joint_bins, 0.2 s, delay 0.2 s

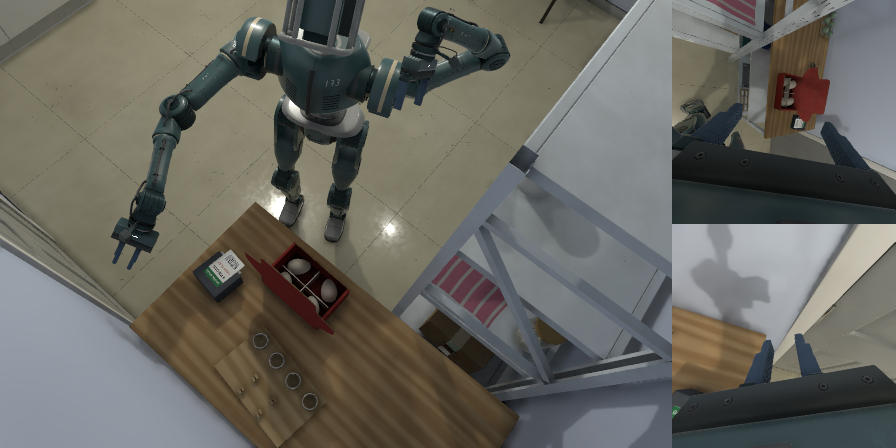R joints 84 25 -76 42 46 -55 14, 780 -326 294, 71 -24 -66, 3 -92 38, 30. L joints 59 126 21 128 142 -98 109, 174 290 573, 63 4 -78, 72 -40 57, 110. Torso joints 503. Base. Camera 1034 291 1671, -38 -6 -92, -32 95 7

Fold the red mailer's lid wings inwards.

128 128 128 128 128 128 128 71 130 115 117 124 116 132 124 255 128 128 128 128
